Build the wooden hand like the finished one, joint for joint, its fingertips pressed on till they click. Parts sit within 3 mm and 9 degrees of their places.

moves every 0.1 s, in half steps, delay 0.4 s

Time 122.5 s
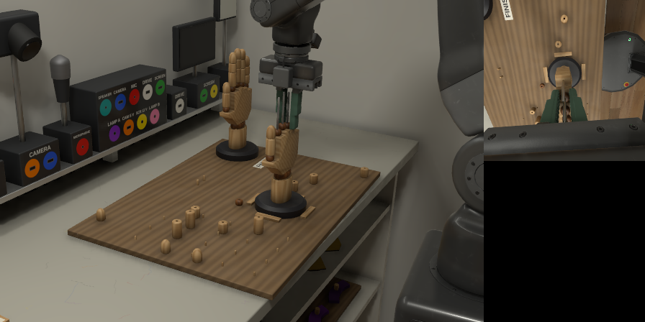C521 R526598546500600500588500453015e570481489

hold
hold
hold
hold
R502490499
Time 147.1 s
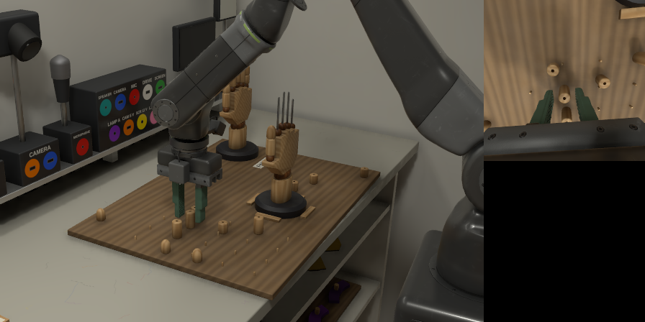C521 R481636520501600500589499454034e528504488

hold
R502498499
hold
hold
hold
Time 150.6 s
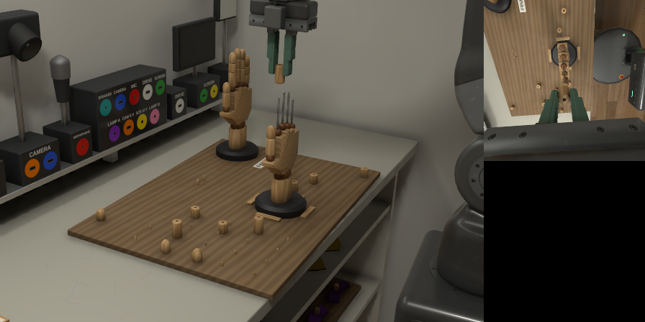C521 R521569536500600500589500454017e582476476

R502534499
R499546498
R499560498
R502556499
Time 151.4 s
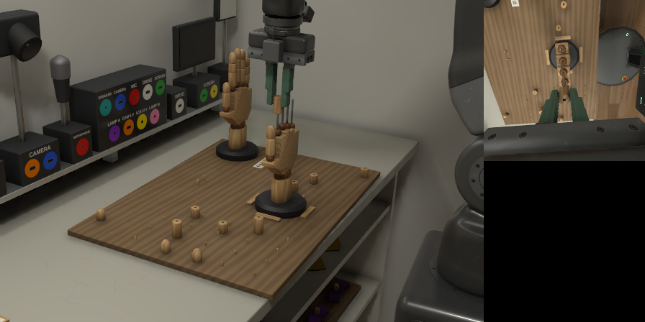C521 R521588536500600500589500454017e575478481

R502500499
hold
R502500499500502500517
hold
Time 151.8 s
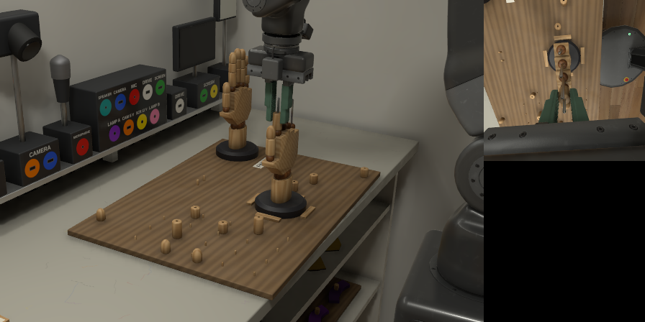C521 R521592536500600500589500454017e573479482

hold
hold
hold
hold
R502490499
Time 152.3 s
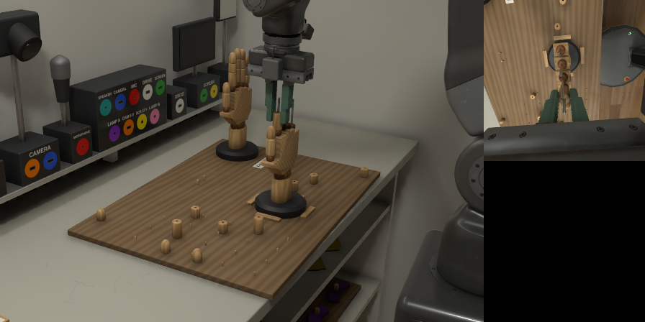C521 R521592536500600500588500453033e573479482

R500474500
R498456497
R492438493
R479442486
R466466478
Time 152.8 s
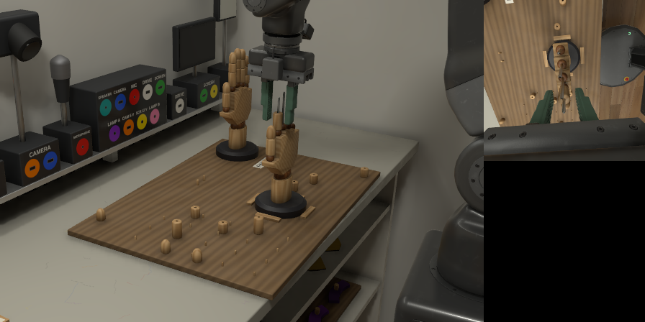C521 R521590536500600500588500453034e575478481

R451498469
R439528463
R434550462
R437562463
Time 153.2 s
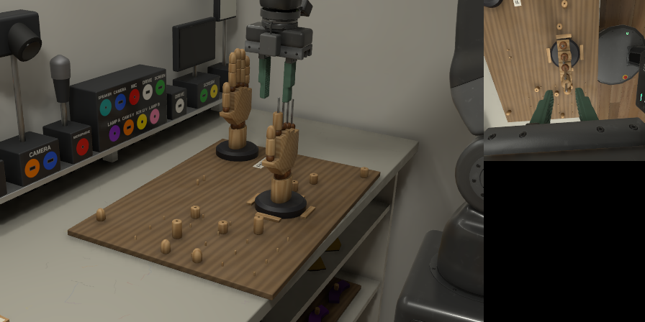C521 R517579534500600500588501453034e577477478

R439568463
R442572464
R443572465
R443572465
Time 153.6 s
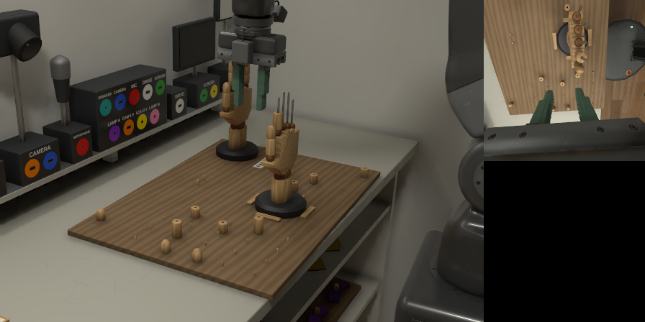C521 R504586526500600500588500453034e566480479

R443572465
R445572467
R451572469
R461570475
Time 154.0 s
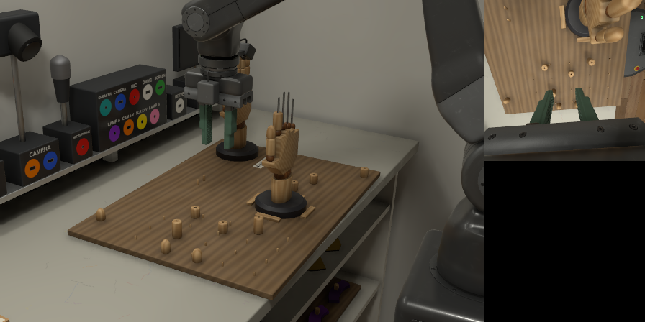C521 R491603519500600500588500453034e550487480

R475558484
R490542493
R499524498
hold
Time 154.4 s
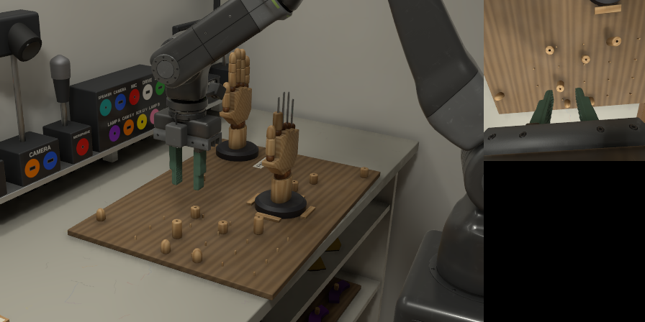C521 R479619511500600500588500453034e535496480

hold
hold
hold
hold
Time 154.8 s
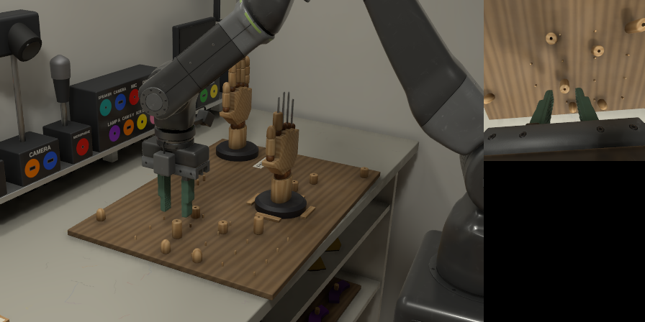C521 R476628510500600500588500453034e531500480

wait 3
R503516500
R503534500
R501538502
R503530500
R502516499
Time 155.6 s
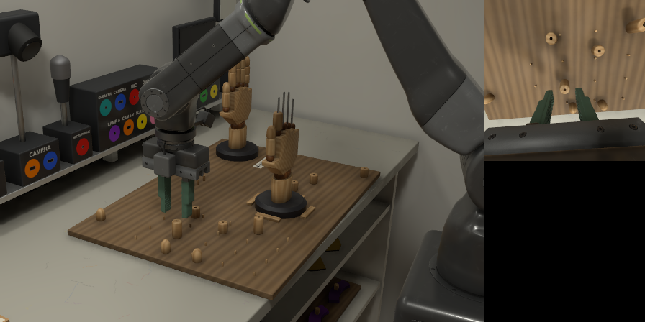C521 R476628510500600500588501453034e530501481

R502504499
hold
hold
R503498500500498500466
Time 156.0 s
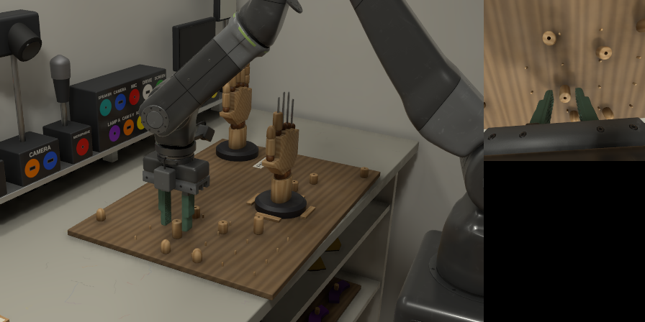C521 R476636510500600500588500453034e526504482

hold
hold
hold
hold
hold
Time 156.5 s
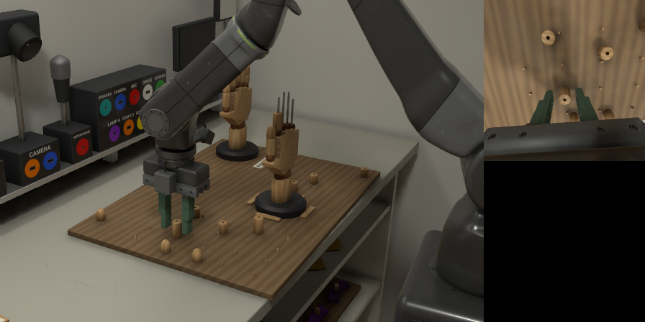C521 R476636510500600500589500454034e526504482

R502490499
R502472499
R508450504
R518430511
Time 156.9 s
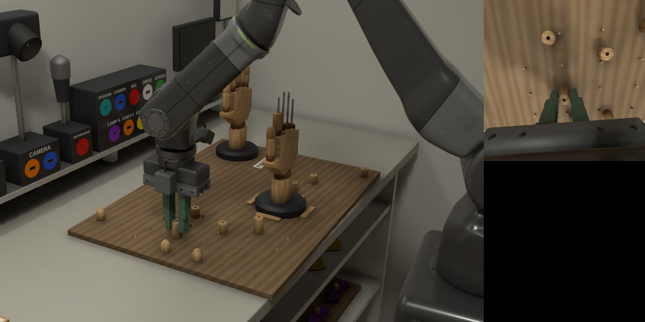C521 R476636510500600500589500454017e526504482

R530416520
R543412527
R554414534
R559416538
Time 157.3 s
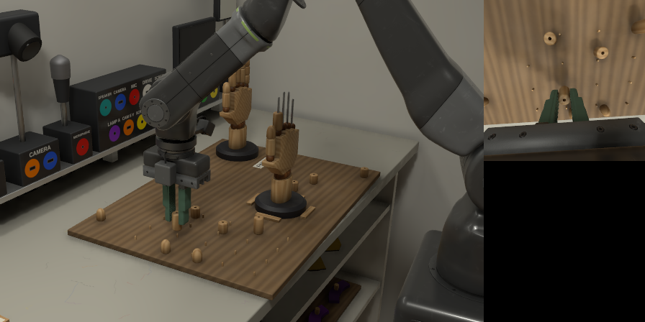C521 R477628511500600500589500454017e533498481

R562420538
R562420538
R563420540
R563420540
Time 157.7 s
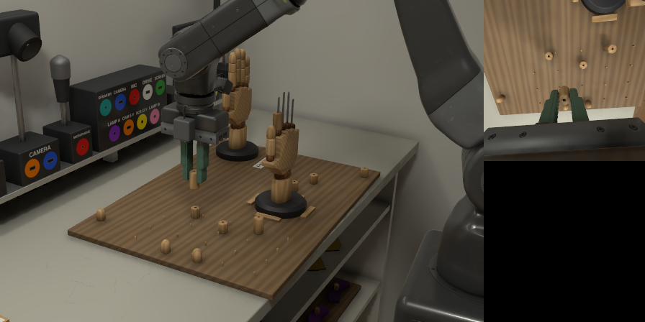C521 R487609517499600500589501454017e550488481

R562420538
R562420538
R562422538
R561424537
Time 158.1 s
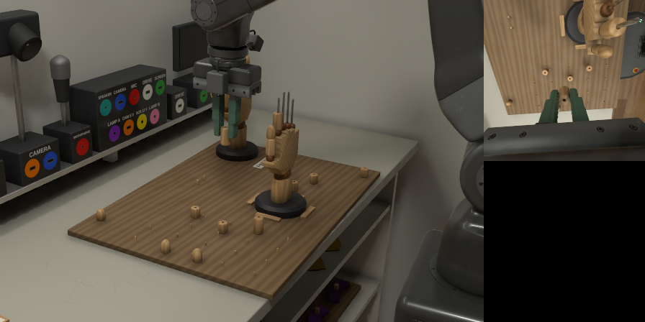C521 R501591526499600500589501454017e566481480

R555436533
R546456530
R534482522
R518508511
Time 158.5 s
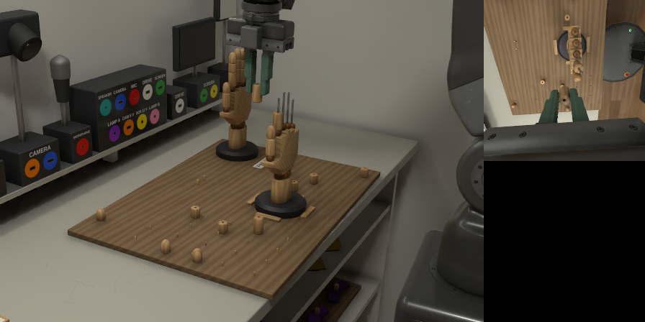C521 R514573535499600500589501454017e579477478

R505518504
hold
hold
R502498499500502500500
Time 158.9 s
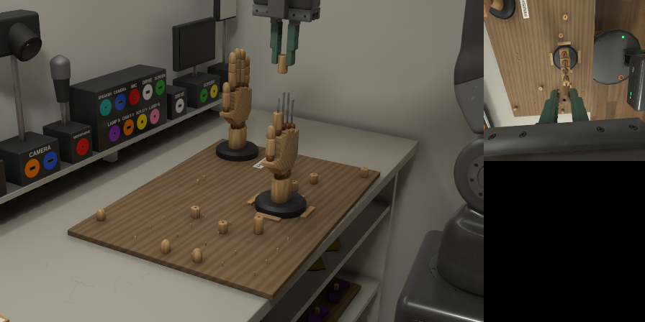C521 R523566541499600500589501454017e583476477

R502500499
hold
hold
R500498497
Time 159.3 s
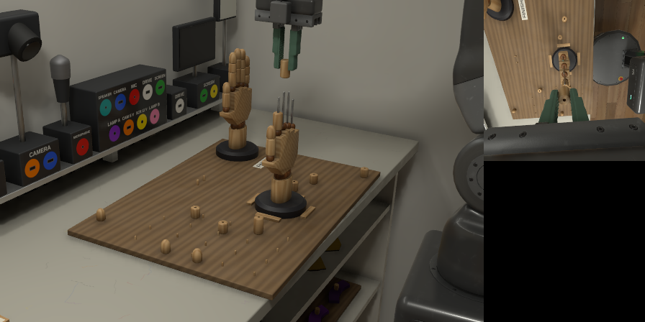C521 R524568541500600500589500453017e582476477

hold
R500500497
hold
hold
hold
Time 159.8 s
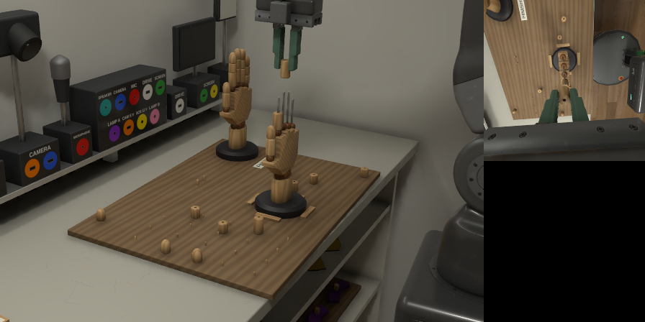C521 R524568541500600500588500453017e582476477

R502514499
R500530500
R500532500
R502530499
R500532497
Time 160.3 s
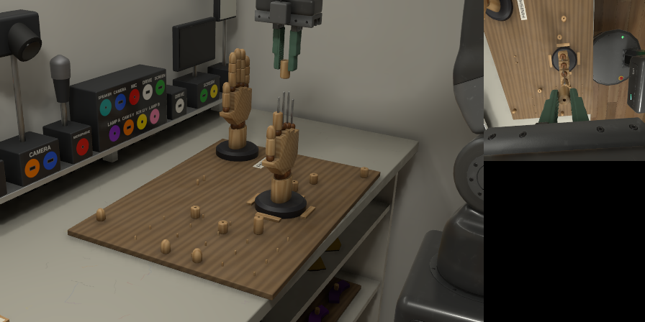C521 R524569541500600500588500453017e582476478

R500538497
R502552499
R500560500
R500550500
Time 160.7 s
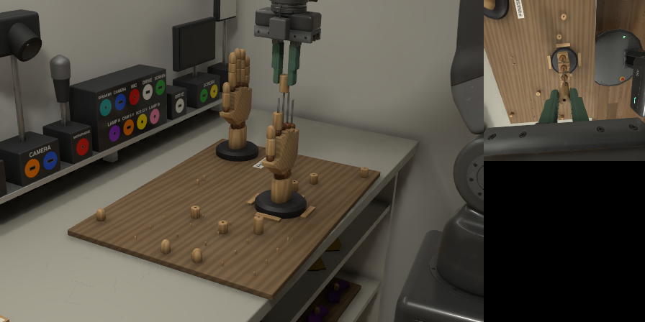C521 R523577541500600500588500453017e579477480

R502532499
R503514498
hold
hold
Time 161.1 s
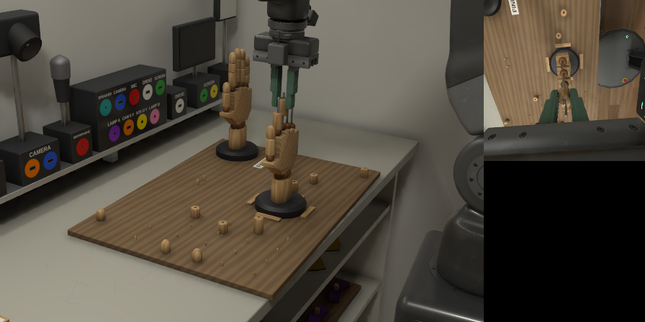C521 R523589541500600500588500453017e574479483

hold
R502500499500500500517
hold
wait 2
R499490498
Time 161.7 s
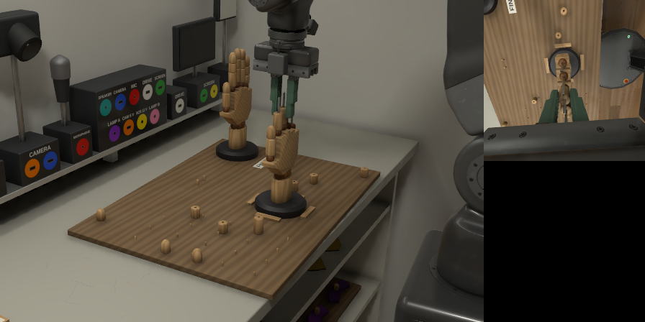C521 R524591541500600500588500453017e574479484

R499474498
R500458493
R496444485500504500500
R490448470500508500500
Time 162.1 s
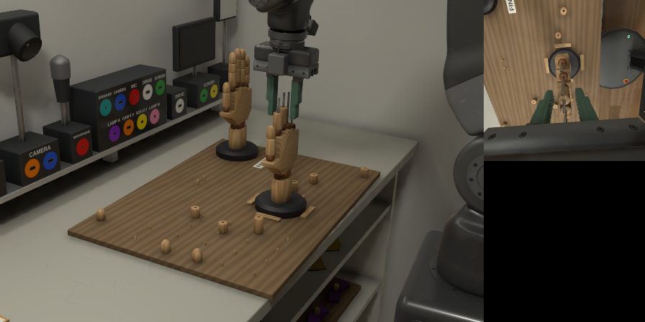C521 R524591541500600500588500453034e574479483

R481470452500510500500
R474500437500514500500
R472530431500516500500
R476556435500516500500
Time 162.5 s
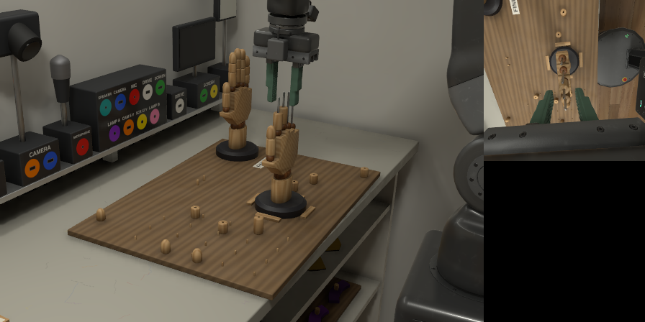C521 R523581539500600500587500451034e579477479

R480576447498516501500
R484586462498516501500
R489592473500516500500
R494594482500510500500
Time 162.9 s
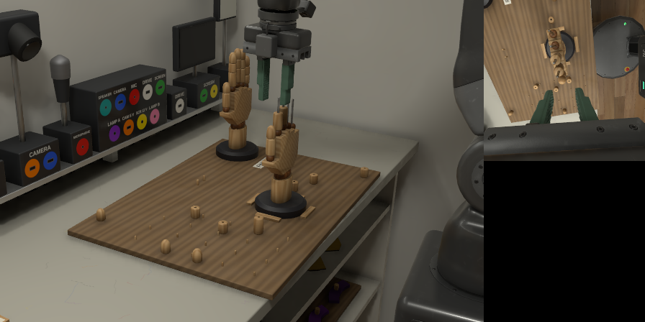C521 R517583525500600501581500442034e578477475

R496596488498504501500
R498592491
R501584494
R500566497
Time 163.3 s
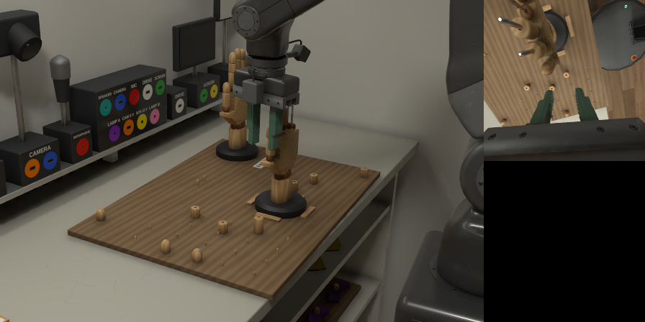C521 R514603517501600500574500433034e565481478

R500544497
R502524499
hold
hold
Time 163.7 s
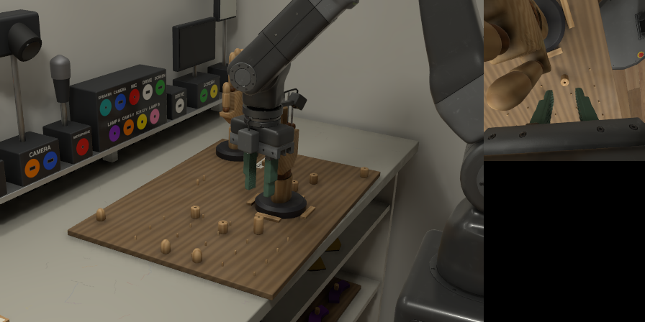C521 R513623516500600500573499432034e551487484

R502498499
R502500499
R502510499
R502526499
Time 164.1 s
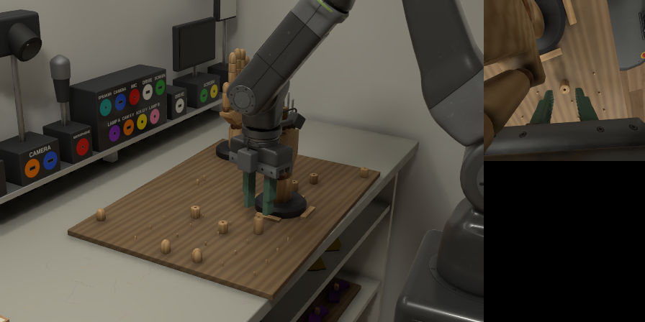C521 R513628516500600500573500432034e548489485

R503534500
R503532500
R502522499
R502510499
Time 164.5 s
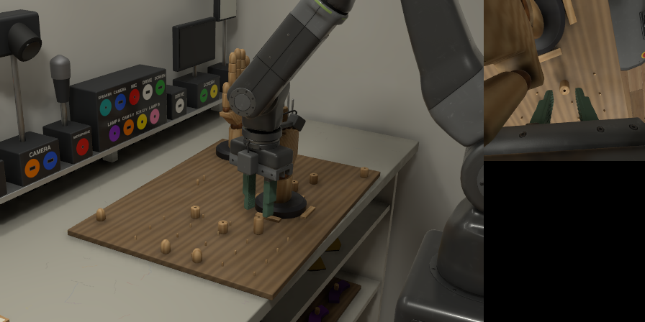C521 R513631516500600500573500432034e546491486

hold
hold
hold
hold
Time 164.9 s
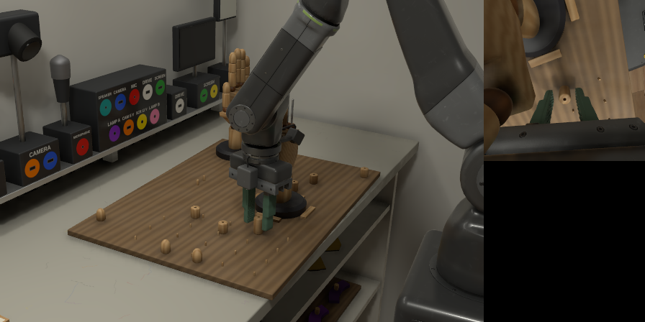C521 R513636516500600500573500432034e542494487

R502498499500500500466
hold
hold
hold
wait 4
